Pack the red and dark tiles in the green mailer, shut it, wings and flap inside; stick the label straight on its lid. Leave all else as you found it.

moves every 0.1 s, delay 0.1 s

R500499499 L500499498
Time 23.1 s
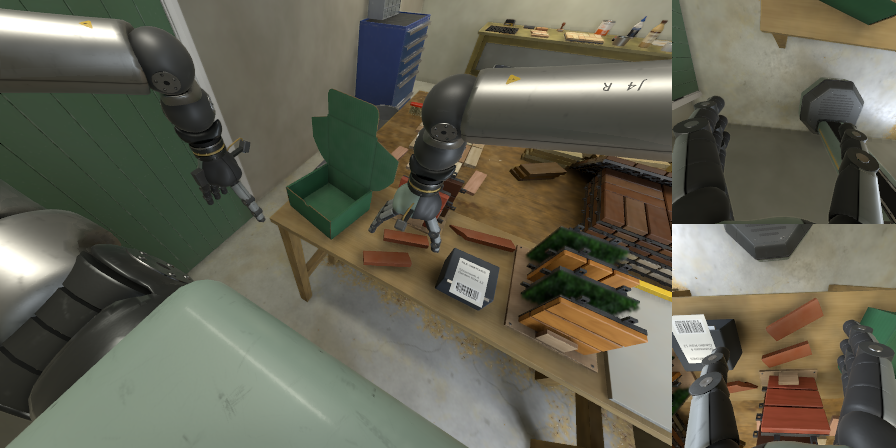C551 R543608328501600499414501550126t500425645i523574647m500574647r477574647e588513273 L440600346500600501586500450126t500576645i523426647m500426647r477426647e386509298

R500496499 L500496499
R501490498e499491501 L500489499e501491502
R501481498e500482501 L500481498e501482502
R501475498e499477501 L501475498e501476501
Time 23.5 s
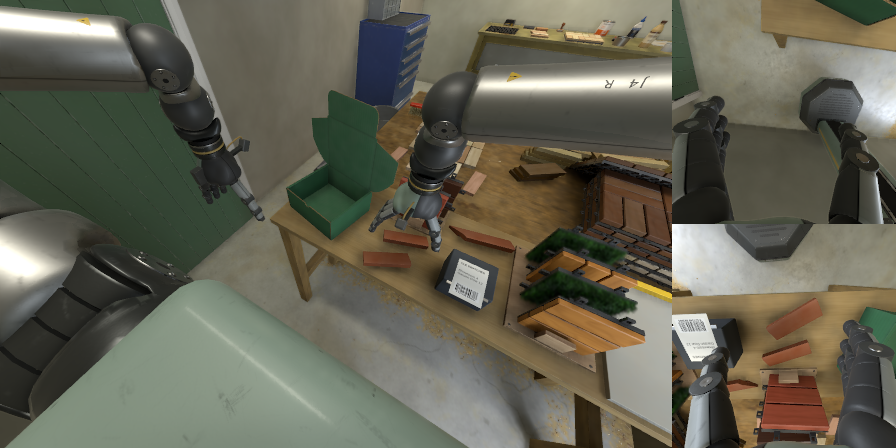C551 R543608328501600499414501550126t500425645i523574647m500574647r477574647e588512273 L440600346500600500586500450126t500576645i523426647m500426647r477426647e386509298

R500475498e498478500 L501474498e501477501
R500476499e498479501 L500476499e501479501
R500481499e499482502 L500481499e500481503
R500491499e499489503 L500491498e500488504
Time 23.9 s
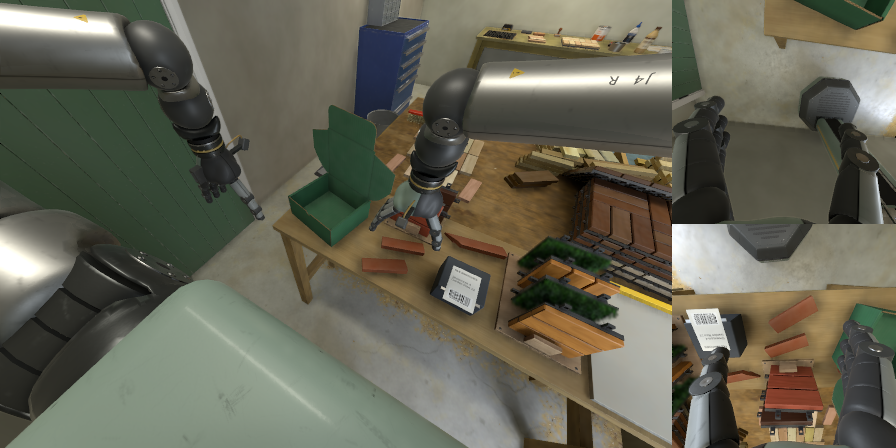C551 R543607328501600499414501550126t500425645i523574647m500574647r477574647e588513273 L440599346501600501586500450126t500576645i523426647m500426647r477426647e386510298

hold
hold
L501498499
hold
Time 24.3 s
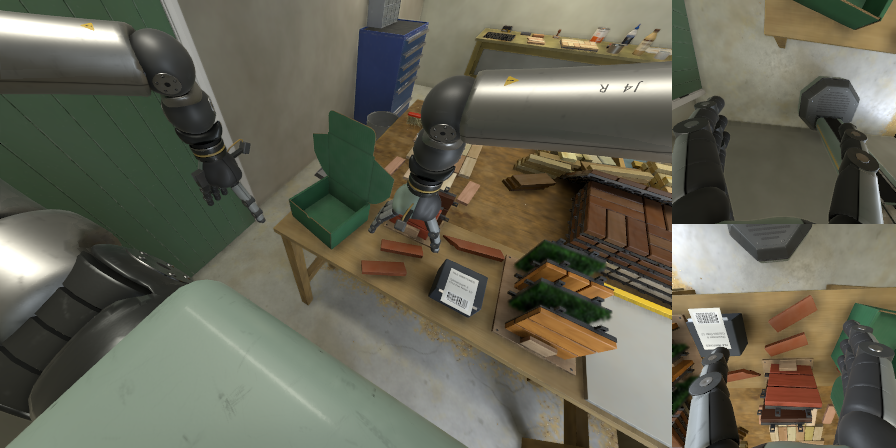C551 R543609328501600499414501550126t500425645i523574647m500574647r477574647e588513273 L440601346501600500586500450126t500576645i523426647m500426647r477426647e386510298

hold
B501503501
B502511503
B504521505
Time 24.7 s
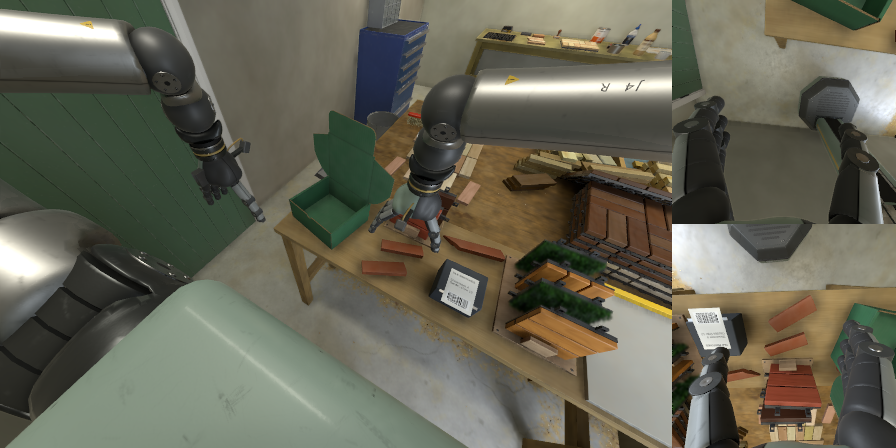C551 R543608328500600499414501550126t500425645i523574647m500574647r477574647e587513274 L440600346500600501586500450126t500576645i523426647m500426647r477426647e386509299

B507531507
B509540510
B510547512
B510553513
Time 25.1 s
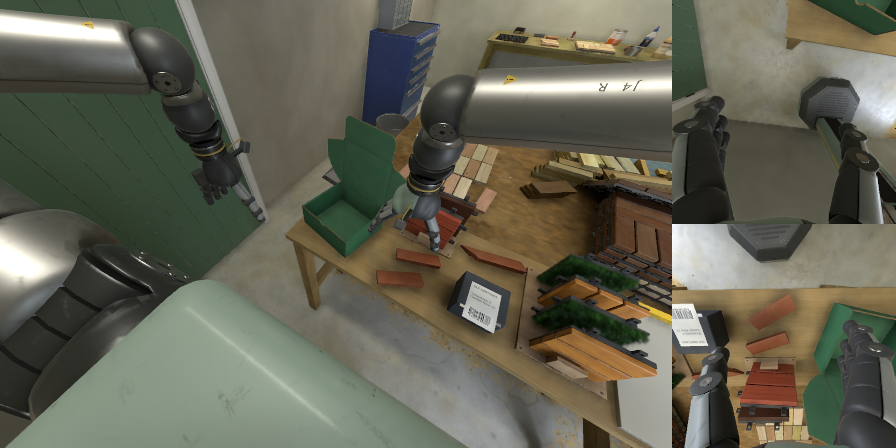C551 R542609328500600499414501550126t500425645i523574647m500574647r477574647e589513272 L440600346500600500586500450126t500576645i523426647m500426647r477426647e388509298

L499499498 B511556513
B512558514
B512558515
B512559515
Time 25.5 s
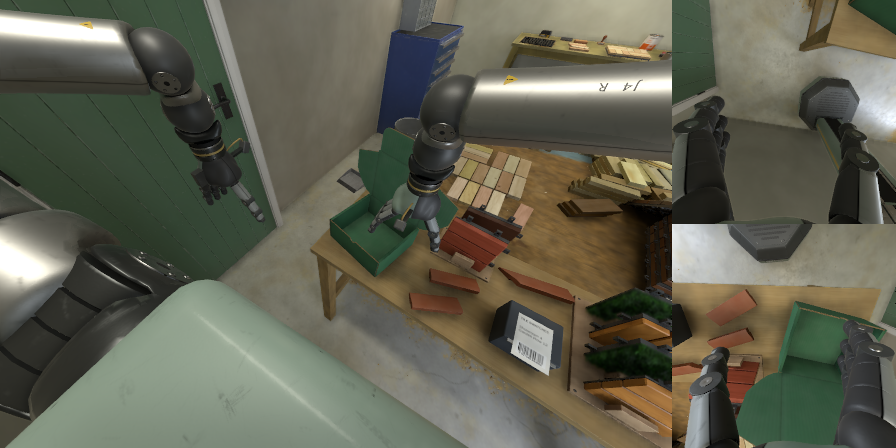C551 R543608328501600499414501550126t500425645i523574647m500574647r477574647e587513274 L440600346501600501586500450126t500576645i523426647m500426647r477426647e386509299

B511555513
R501499497 B510551513
B509544511
B508537509
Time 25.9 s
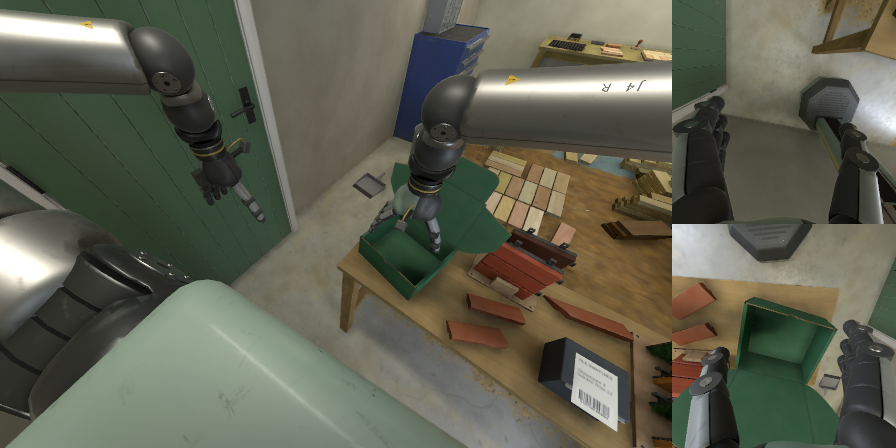C551 R543609327501600499414501550126t500425645i523574647m500574647r477574647e591513270 L441601346501600500586499450126t500576645i523426647m500426647r477426647e389509296

B506529507
B504519505
B502509503
hold
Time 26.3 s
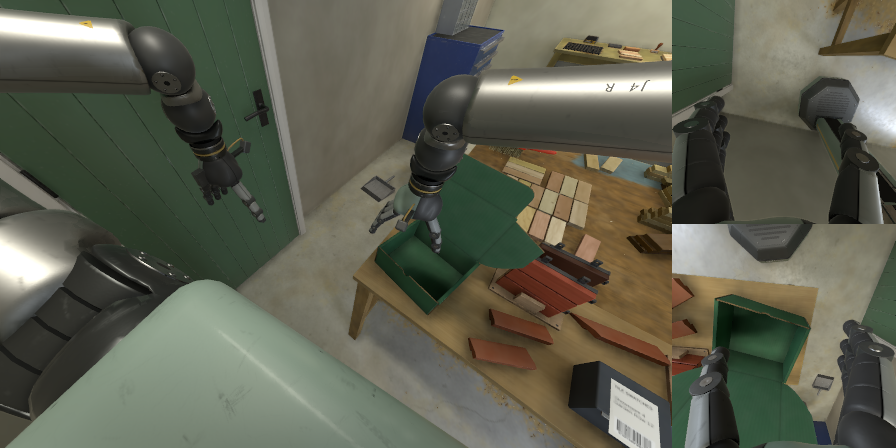C551 R543609327501600499414501550126t500425645i523574647m500574647r477574647e590513272 L441601345501600500586500450126t500576645i523426647m500426647r477426647e387509297

hold
hold
hold
hold
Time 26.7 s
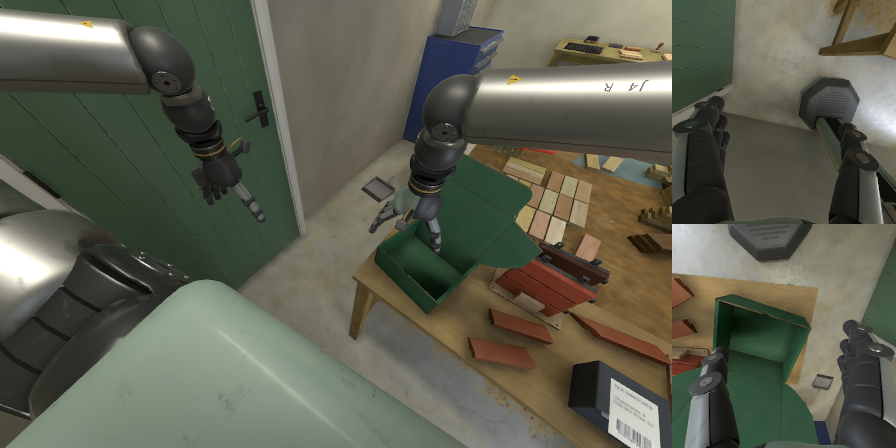C551 R543608328500600499414501550126t500425645i523574647m500574647r477574647e587513274 L440600346500600501586500450126t500576645i523426647m500426647r477426647e385509299

R518502488500492500500t500502500i500498500m500498500r500498500
R539503475500484500500t500506500i500494500m500494500r500494500
R550503469501481500500t500509500i500491500m500491500r500491500
R549504470501481500500t500510500i500490500m500490500r500490500e535494471
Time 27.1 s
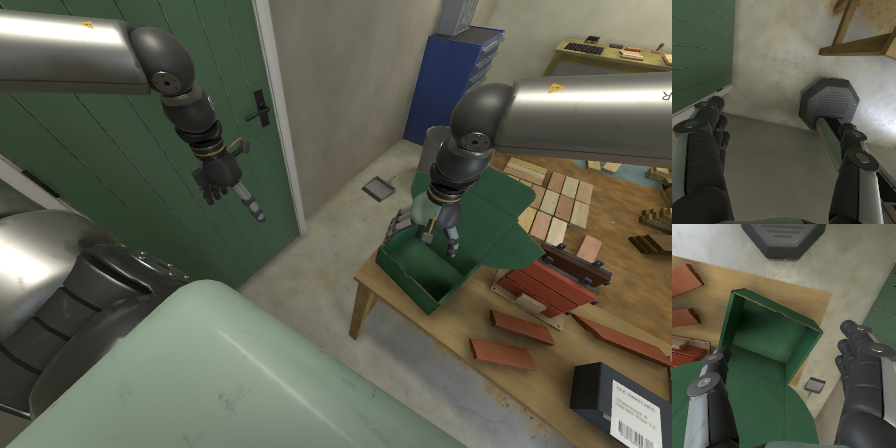C551 R553610321501600499407501537123t500429645i523569647m500569647r477569647e596512268 L441601346501600500586500450126t500576645i523426647m500426647r477426647e386509298

R549504473500481500500t500510500i500490500m500490500r500490500e532495470 L500499498
R548503476500481500500t500508500i500490500m500490500r500490500e530497469
R550504478500481500500t500506499i500489499m500489499r500489499e527498469
R553504480500481500500t500506499i500489499m500489499r500489499
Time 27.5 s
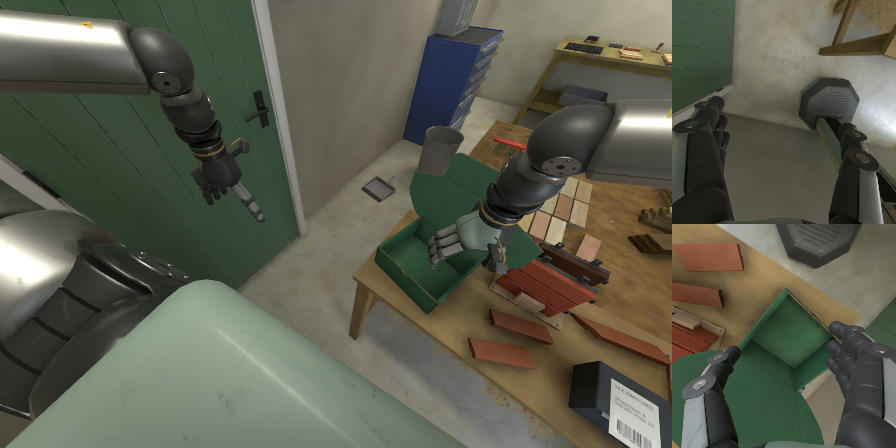C551 R574612311500600500400500508100t500439646i523557647m500557647r477557647e611510255 L440600346501600500586500450126t500576645i523426647m500426647r477426647e386509298

R553503482500482499500t500506500i500489500m500489500r500489500
R554503485500482499500t500508499i500489500m500489500r500489500
R554504489500481500500t500509499i500489500m500489500r500489500e520511477
R554504493500480500500t500509500i500495500m500495500r500495500e517513481
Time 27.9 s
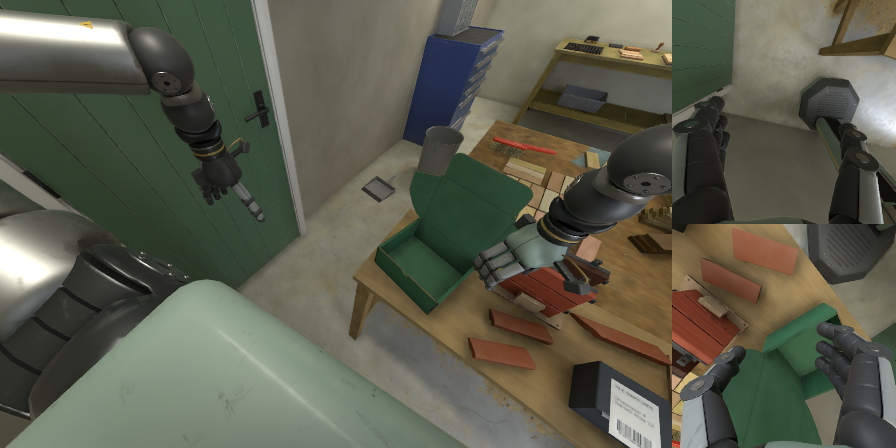C551 R600614304500600500403500477076t500448645i523542646m500542646r477542646e623512239 L440600346501600500586500450126t500576645i523426647m500426647r477426647e385510299

R553505497500481499500t500510500i500495500m500495500r500495500e513514488
R552505501500481499500t500510500e510514494
R552506506500481499500t500501500i500499500m500499500r500499500e506513501
R550506511501481499500t500508500i500494500m500494500r500494500e503514508
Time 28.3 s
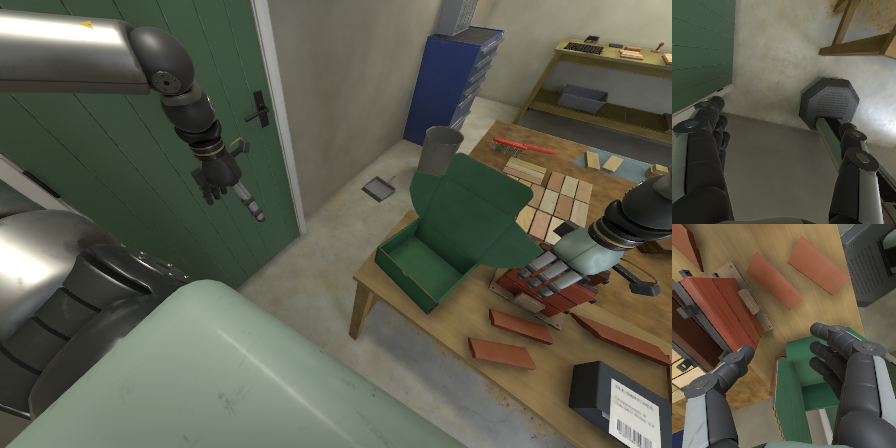C551 R622616305499600500413499451063t500457645i523538646m500538646r477538646e628518235 L440600346500600500586500450126t500576645i523426647m500426647r477426647e385509299

R549506516501480499500t500502500i500499500m500499500r500499500e499514516
R543506518500482499500e495514522
R528504513500488499500t500502500
hold
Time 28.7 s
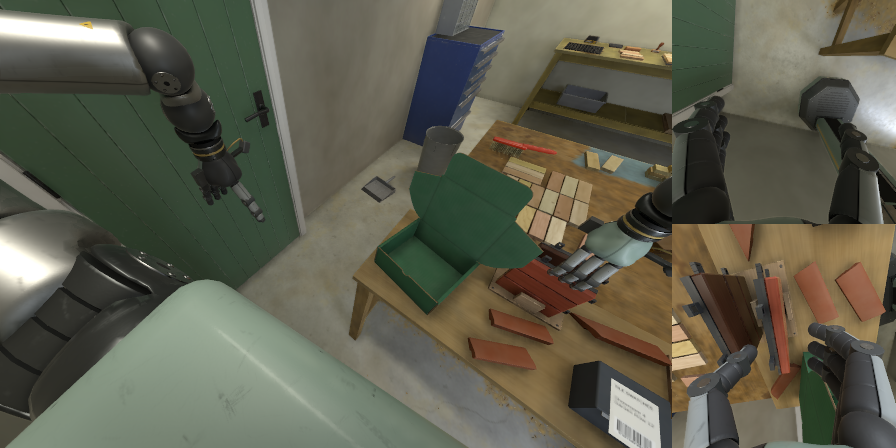C551 R639619311499600499427499432059t500459645i523536646m500536646r477536646e627522240 L440600346500600500586500450126t500576645i523426647m500426647r477426647e385509299

Ri500501500m500501500r500501500
hold
hold
hold
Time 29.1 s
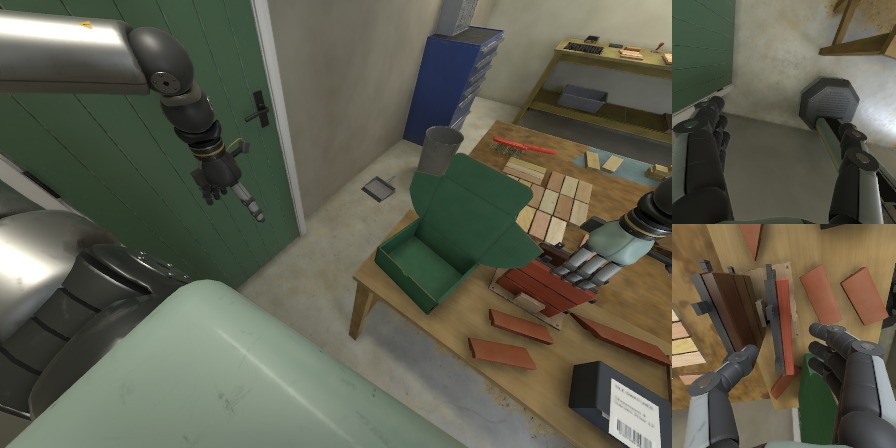C551 R640619311500600500428500431059t500461645i523537646m500537646r477537646e627523242 L440600346501600501586500450126t500576645i523426647m500426647r477426647e385510299

hold
R500500498
R500499498
hold
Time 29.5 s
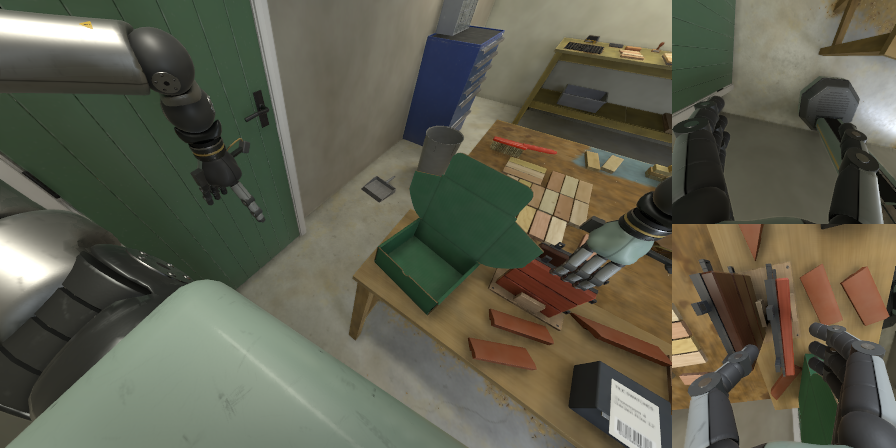C551 R640619311500600500428500431059t500461645i523537646m500537646r477537646e627523241 L440600346500600500586500450126t500576645i523426647m500426647r477426647e385509298

hold
hold
R500510500t500504500i500497500m500497500r500497500
R500521500t500507500i500493500m500493500r500493500e503516505
R500526500t500510500i500490500m500490500r500490500e505522504
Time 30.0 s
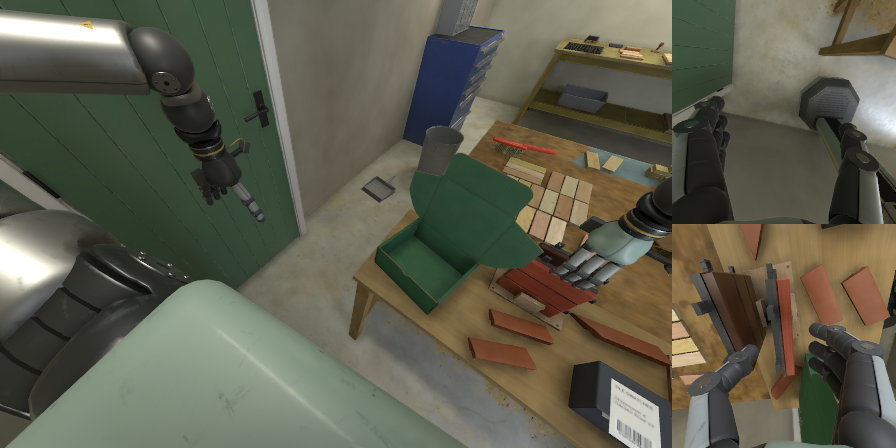C551 R640622312500600500428500431056t500462645i523536646m500536646r477536646e628526242 L440600346501600500586500450126t500576645i523426647m500426647r477426647e385510299

R501524499t500512500i500488500m500488500r500488500
R500516499t500512500i500488500m500488500r500488500
R500509498501501500500t500512500i500488500m500488500r500488500
R499504498t500512500i500488500m500488500r500488500
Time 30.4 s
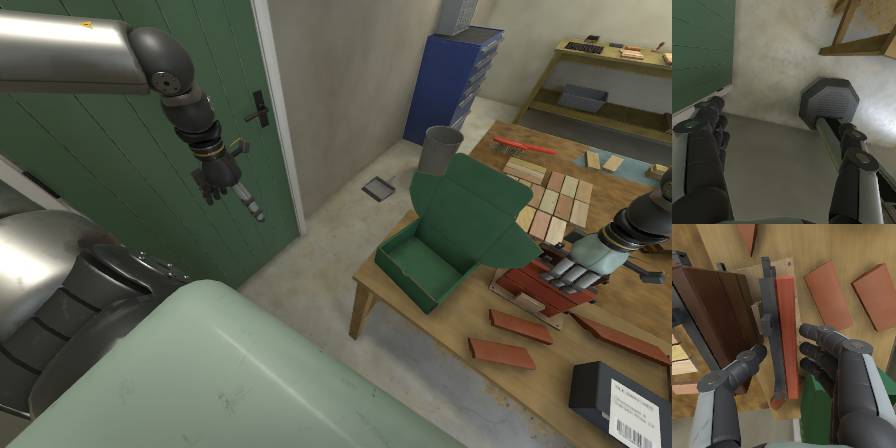C551 R640630312500600500428500431034t500473645i523524647m500524647r477524647e628531243 L440600346500600500586500450126t500576645i523426647m500426647r477426647e385510298

Rt500503499i500499500m500499500r500499500
Rt500511496i500497498m500497498r500497498
Rt500520491i500493496m500493496r500493496
Rt500523490i500489496m500489496r500489496
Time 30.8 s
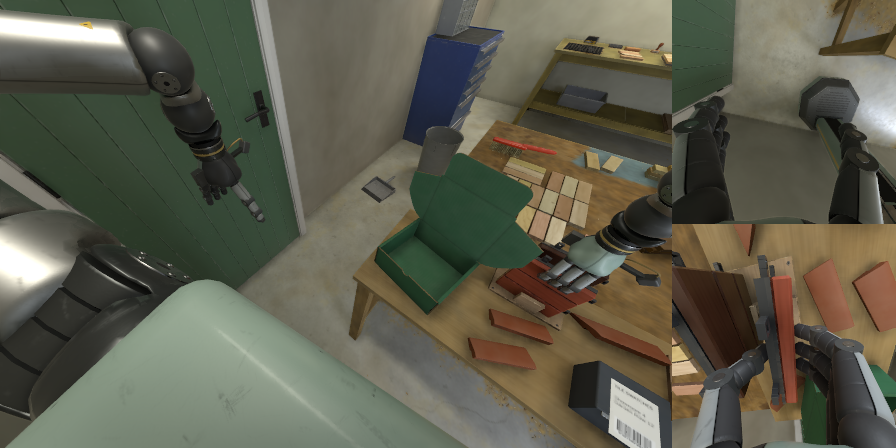C551 R640632312500600500427500431024t500478645i523519647m500519647r477520647e629532243 L440600346500600500586500450126t500576645i523426647m500426647r477426647e385510299

R500497499i500489496m500489496
R500488499t500522491i500488496m500487496r500487496
R500476499
R499460499
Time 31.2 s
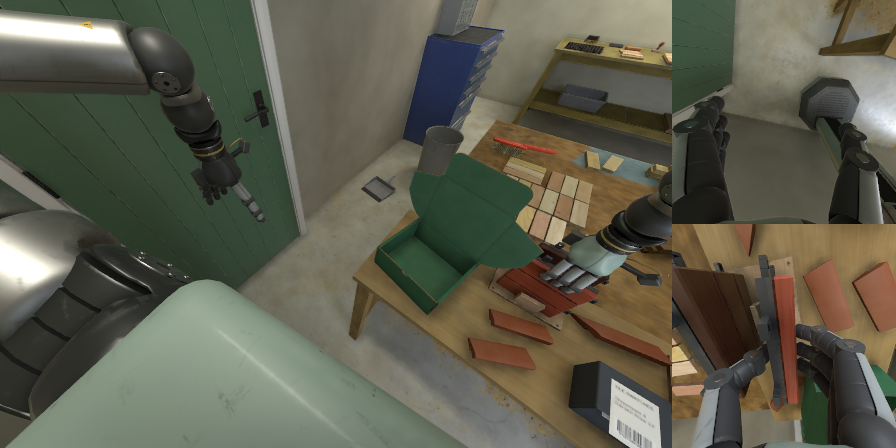C551 R640630312500600500427500431023t500479644i523519646m500519646r477519646e629531242 L440600346500600500586500450126t500576645i523426647m500426647r477426647e385510298

R499449496e493472495
R497450486501500498500e497470482
R493458474503501496500e505476467
R486472461504502495500e512486453
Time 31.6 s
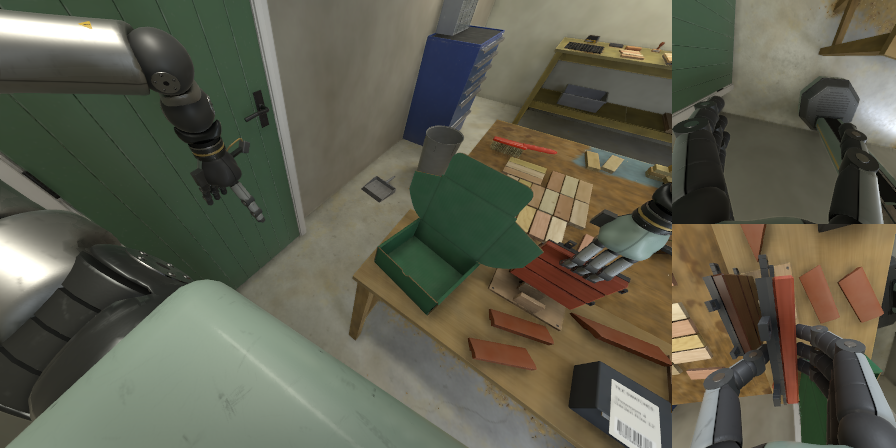C551 R640609308502600502427503431022t500479645i523519646m500519646r477519646e629518232 L440600346501600500586500450126t500576645i523426647m500426647r477426647e385509298

R479480454505502494500e513493446
R469484458506502493500e509496452
R460482467507502492500e502492466
R451482481506502492500e495484485
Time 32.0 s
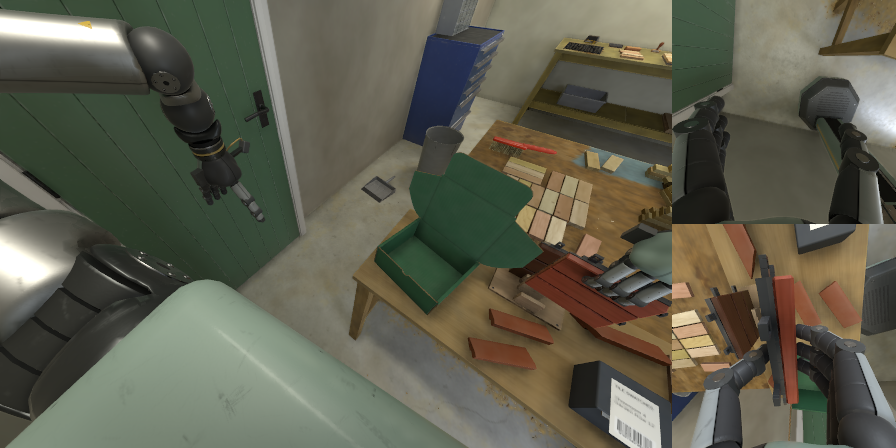C551 R631601293511599509426514434022t500479645i523519646m500519646r477519646e632516216 L440600346500600500586500450126t500576645i523426647m500426647r477426647e385509299

R447485493505502493500e486474506
R446489506505502494500e478467523
R447493515505502494500e474469537
R450499522505502495500e471477548
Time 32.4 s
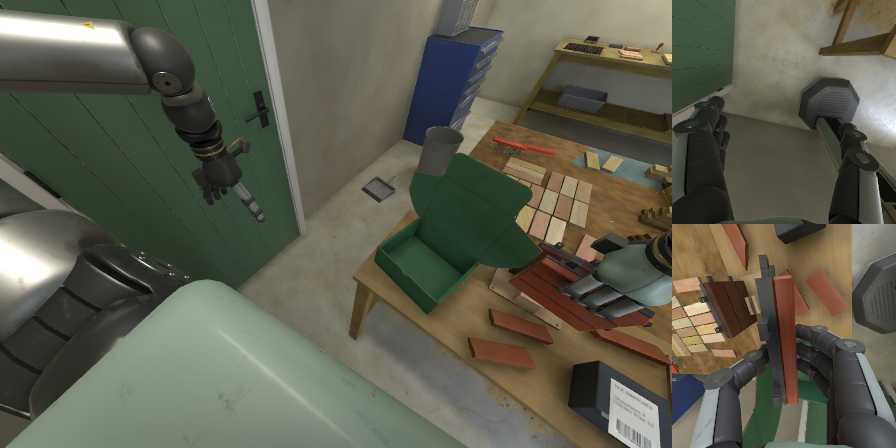C551 R610595290523596518427529438022t500479645i523519646m500519646r477519646e627506215 L440600346500600500586500450126t500576645i523426647m500426647r477426647e385510299

R453502528504502495500e469483553
R457506532504501496500e465491557
R461509535504501496500e464497554
R465511537504501496500e463502552
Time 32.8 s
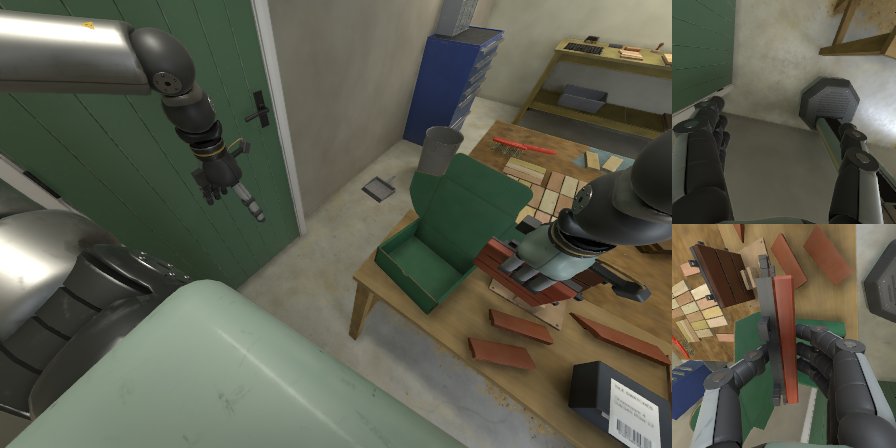C551 R591596302531592523428539442022t500479645i523519646m500519646r477519646e614498238 L440601346500600500586500450126t500576645i523426647m500426647r477426647e386509299

R467513540504501497500e462507549
R470515541504501497500e462512546
R473517541503500497500e462516542
R474518542503500497500e462519539
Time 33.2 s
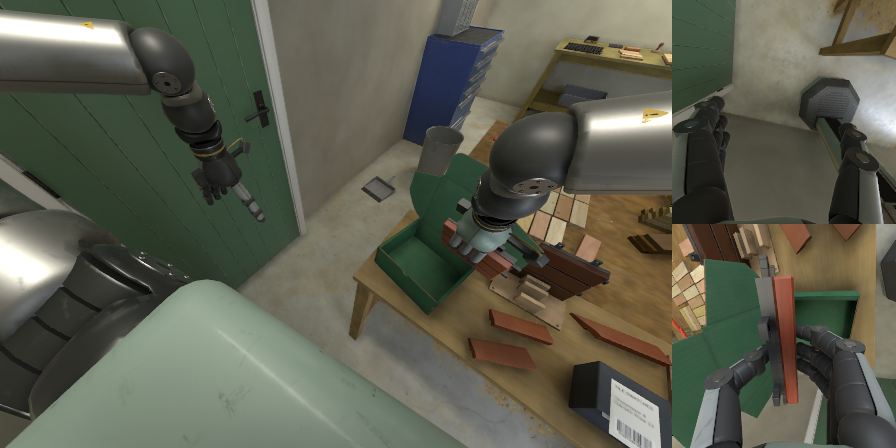C551 R576602320536589527429545446022t500479645i523519646m500519646r477519646e598500259 L440601346500600500586500450126t500576645i523426647m500426647r477426647e386509299

R477516539503501497500e464519533
R486509523
R496502506502500499500
hold
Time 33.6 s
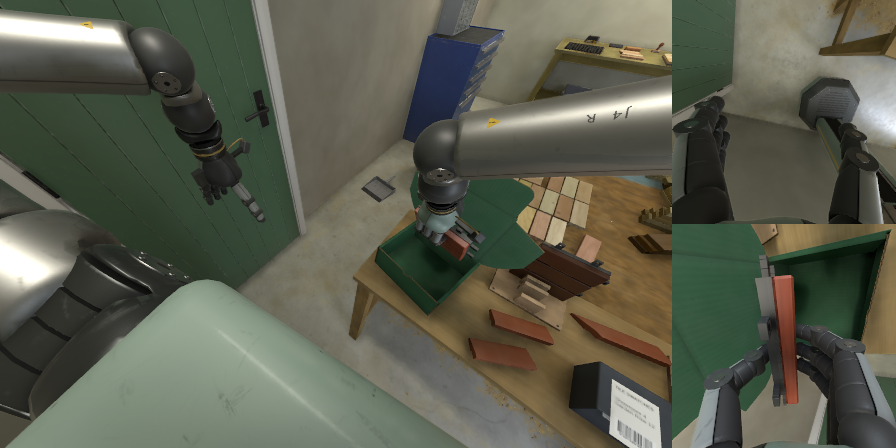C551 R567610335540587529431550448022t500479645i523519646m500519646r477519646e584508272 L440601346501600500586500450126t500576645i523426647m500426647r477426647e386509298

hold
hold
R500498499
hold
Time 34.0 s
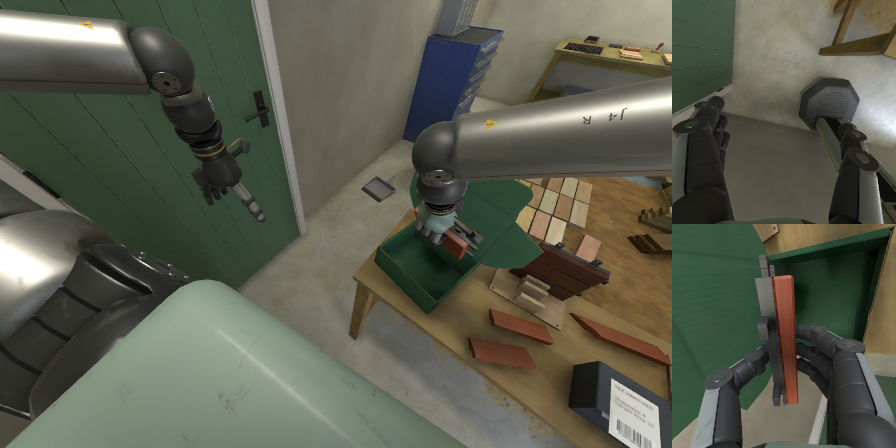C551 R567610336540587530431550448022t500479645i523519646m500519646r477519646e583508272 L440600346500600501586500450126t500576645i523426647m500426647r477426647e386509299

R501497498
hold
hold
hold
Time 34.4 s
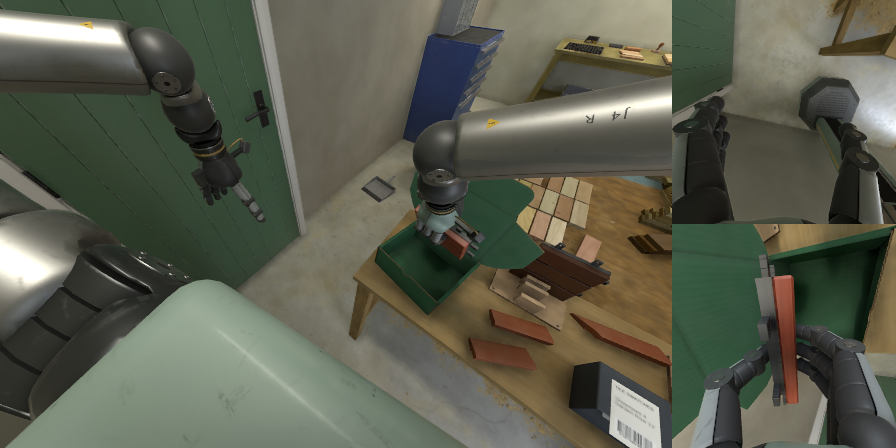C551 R567609335540587530431550448022t500479645i523519646m500519646r477519646e584507272 L440601346501600500586500450126t500576645i523426647m500426647r477426647e386509298

hold
R503518501
R506538504
R508548505
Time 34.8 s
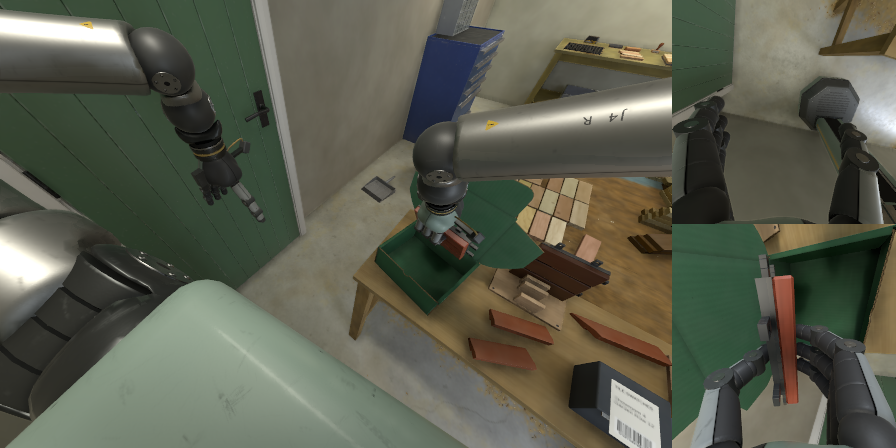C551 R568612336540586530431550448022t500479645i523519646m500519646r477519646e584509273 L440600346501600500586500450126t500576645i523426647m500426647r477426647e386509299

R508544505e497529515
R506535503e497523511
R504525502e498518508
R502511500
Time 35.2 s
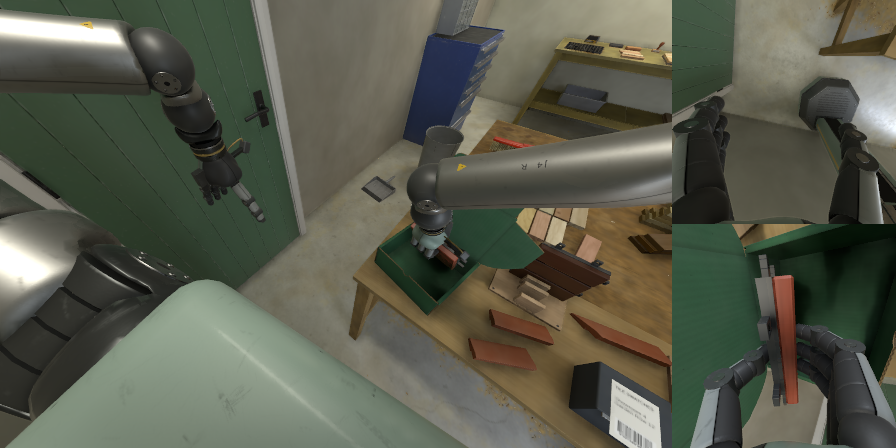C551 R571633338540587530431550448022t500479645i523519646m500519646r477519646e583523279 L440601346500600500586500450126t500576645i523426647m500426647r477426647e386509298

R501502499
hold
hold
R497503496499500501500t500516494i500491497m500490497r500490497
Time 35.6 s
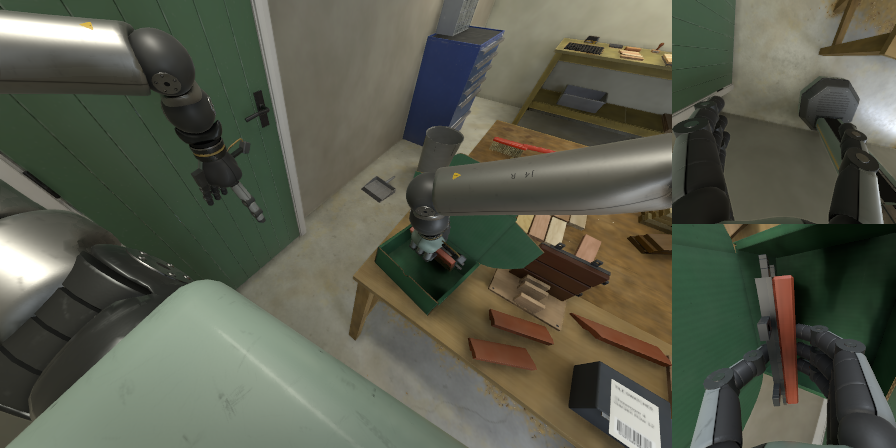C551 R571635339540587530431550448022t500479645i523519646m500519646r477519646e584524280 L440601346500600500586500450126t500576645i523426647m500426647r477426647e386510298

R493508493498500502500t500506498i500497499m500497499r500497499
R493511493498500503500t500499500i500501500m500501500r500501500
R495513495498500503500e506515502
R498515496498500503500t500499500r500501500e510520502
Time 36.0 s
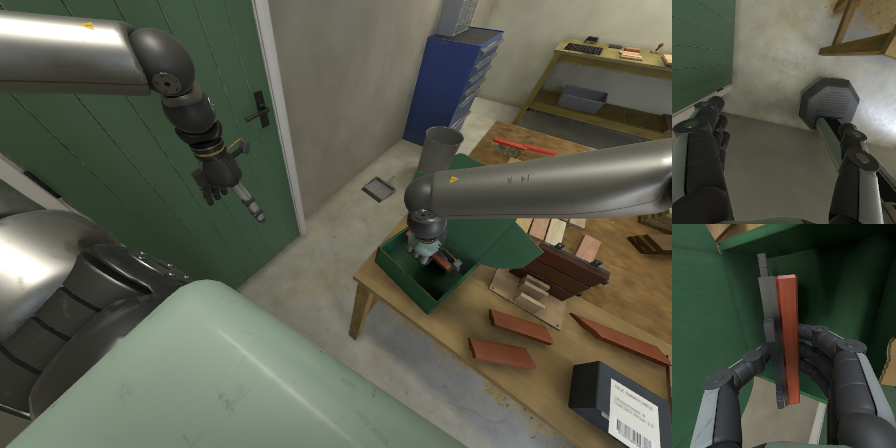C551 R568639337537589528429546447026t500477645i523521646m500521647r477521647e585527281 L440600346501600501586500450126t500576645i523426647m500426647r477426647e386510299

R499516497498500503500t500499500i500501500m500501500e508519502
R500515498498500503500t500497500i500503500m500503500r500503500
R500514498498500502500t500493500i500507500m500507500r500507500
R500515498498500502500t500488500i500511500m500511500r500511500
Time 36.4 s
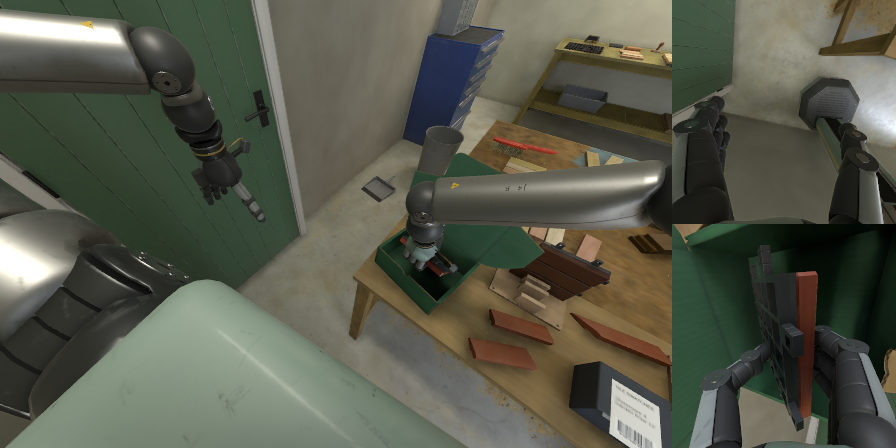C551 R568645336534591525427542446030t500475645i523523647m500523647r477523647e587532281 L440600346500600500586500450126t500576645i523426647m500426647r477426647e386509298

R499517498498500503500t500488500i500515499m500515499r500515499
R500517499499500503500t500488500i500517499m500517499r500516499
R502516499499500503500t500488500i500518498m500518498r500517498e507518500
R502514499498500503500t500488500i500518498m500518498r500517498e508518499
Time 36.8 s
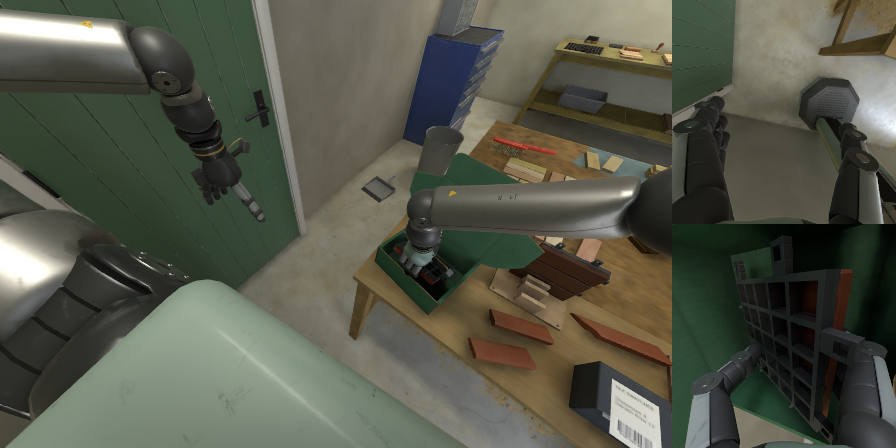C551 R567653336530593523426538445060t500463645i523540646m500541646r477540646e588538282 L440600346501600500586500450126t500576645i523426647m500426647r477426647e386509298

R502511499498500503500t500488500i500517498m500517498r500517498e507517499
R499507498497499505500t500488500i500508501m500517498r500516499e507510498
R497504497495499507500t500487500i500503502m500507501r500516499
R498502498494500508500t500487500i500503502m500502502
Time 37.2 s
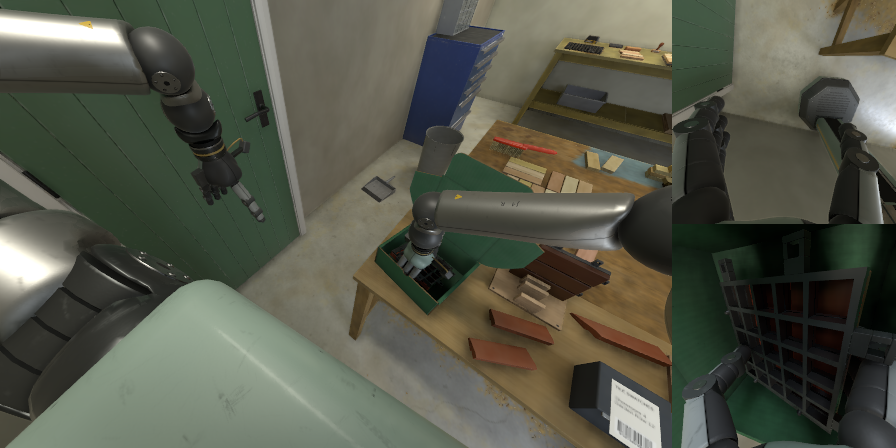C551 R567658336523596518424529442097t500448645i523558645m500562644r477563644e592545281 L440600346501600500586500450126t500576645i523426647m500426647r477426647e386509298

R501501499496500506500t500487500i500506501m500501502r500503501
R501497499502500498500t500483499i500510500m500505501r500500502
R501492499508500489500t500483498i500511500m500507501r500502502
R498488498511500485500t500488499i500511500m500505501r500505502
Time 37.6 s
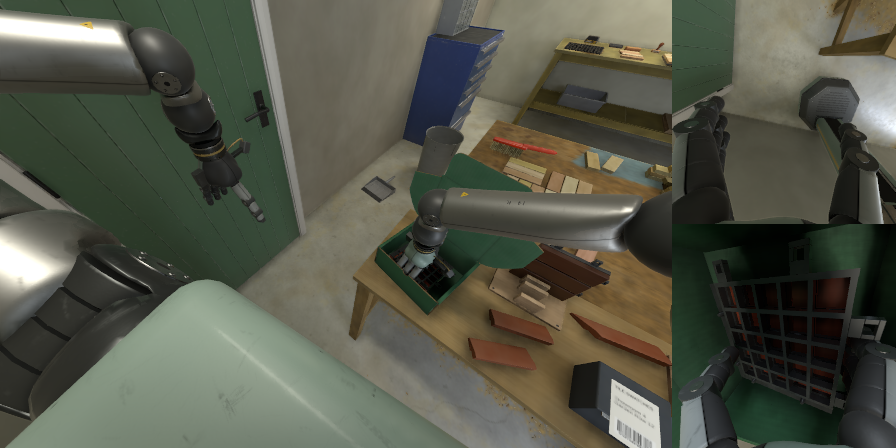C551 R567657336526595519425532443119t500431645i523569646m500568646r477568646e591544281 L440600346500600500586500450126t500576645i523426647m500426647r477426647e385509298

R497488497510500486500t500495501i500506500m500505501r500503502
R499490497502500497500t500498501i500501500m500505500r500504500
R502489499494501509500i500499501r500502500
R508480497490501515500
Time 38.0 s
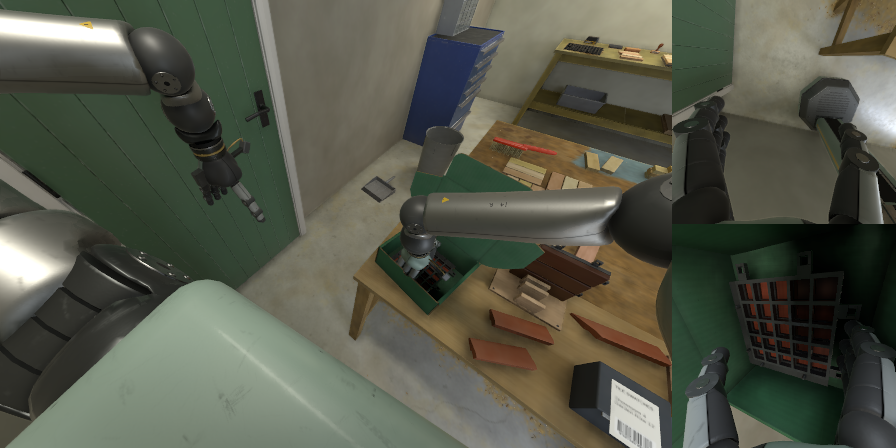C551 R567652335531592523426538445126t500425645i523575646m500574646r477573647e591541281 L440601346501600500586500450126t500576645i523426647m500426647r477426647e386509298

R511470495488500516500
R512464494488499516500i500499500
R510466494489499515500
R506479496494500509500e509491492
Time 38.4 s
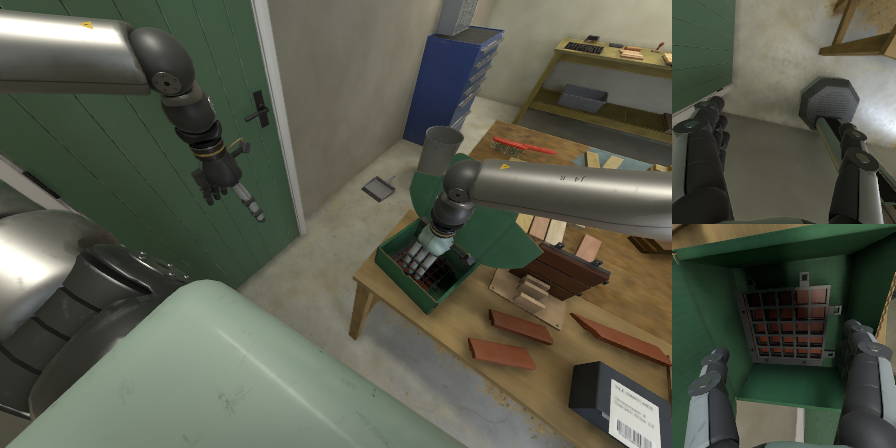C551 R570640333511599508421513440126t500424645i523574647m500574646r477574646e600536275 L440600346500600500586500450126t500576645i523426647m500426647r477426647e385509298

R502493498498500503500e500496499
R500499499
hold
hold
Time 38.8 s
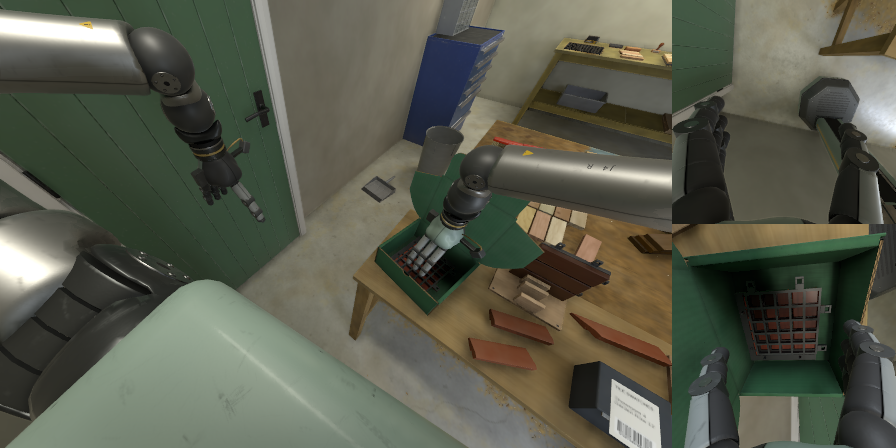C551 R571637333505600504420507440126t500424645i523574647m500574646r477574646e603533273 L440600346501600500586500450126t500576645i523426647m500426647r477426647e386509298

hold
R501500497
hold
R501500498
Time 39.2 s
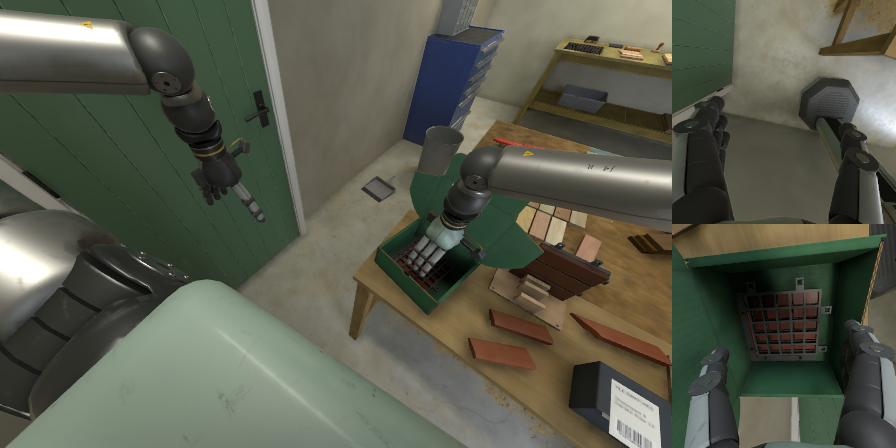C551 R571637333505600504420507440126t500424645i523574647m500574646r477574646e603533273 L440600346500600500586500450126t500576645i523426647m500426647r477426647e386509298

hold
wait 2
R510488482499498500500t500504500i500496500m500496500r500496500
R520477465499496501500t500507500i500493500m500492500r500493500
R524472456500495502500t500510500i500490500m500490500r500490500
